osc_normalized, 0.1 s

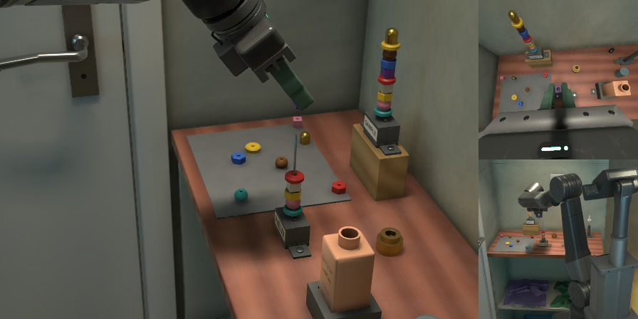R 662 56 1055, 55 -20 -82, -35 -94 -1, 14. Camera 121 -592 1468, 49 70 -51, 82 -57 0

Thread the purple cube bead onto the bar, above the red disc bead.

[-0.020, -0.020, -0.030, 0.000, 0.000, 0.000, 0.82]
